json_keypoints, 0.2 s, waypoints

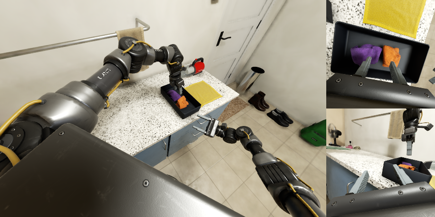R 539 -10 314, 0 100 9, 93 -3 38, 70. L 705 185 368, 15 -18 -97, -57 -82 7, 52. Base. Head 25 52. Camera 119 32 915, 56 26 -79, 42 -91 0
{"right": {"points": [538.7, -129.5, 303.6, 497.2, -8.5, 297.2, 580.2, -11.5, 330.9]}, "left": {"points": [687.0, 206.1, 485.0, 684.4, 154.9, 370.7, 725.4, 214.1, 365.9]}, "base": [0.0, 0.0, 0.000], "head": [0.437, 0.908]}

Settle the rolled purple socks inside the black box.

{"right": {"points": [539.3, -129.2, 303.8, 497.9, -8.2, 297.4, 580.8, -11.1, 331.1]}, "left": {"points": [689.6, 213.5, 474.9, 684.3, 157.9, 361.2, 730.3, 224.4, 355.4]}, "base": [0.0, 0.2, -0.001], "head": [0.435, 0.908]}
